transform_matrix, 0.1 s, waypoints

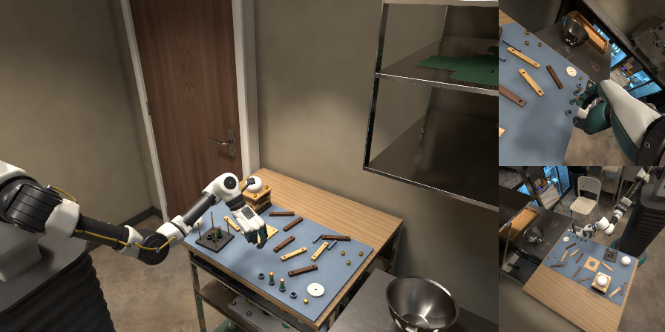R 493 -511 142, 0 -2 -100, -19 -98 2, 23, tips 15 28 125, 23 66 126, 6 66 126, -10 41 66, -22 39 60. Base. Camera -339 -1043 983, 73 48 -48, 52 -85 -5
matrix: 0.981 -0.192 0.005 0.493 -0.191 -0.981 -0.023 -0.511 0.009 0.022 -1.000 0.142; gripper: 0.023; thumb: 0.015 0.028 0.125; index: 0.023 0.066 0.126; middle: 0.006 0.066 0.126; ring: -0.010 0.041 0.066; little: -0.022 0.039 0.060
base: 0.000 0.000 0.000

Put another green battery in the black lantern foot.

matrix: 0.974 -0.226 0.016 0.465 -0.224 -0.972 -0.065 -0.599 0.031 0.060 -0.998 0.128; thumb: 0.015 0.027 0.124; ring: -0.010 0.041 0.064; little: -0.021 0.039 0.059
base: 0.000 0.001 -0.001
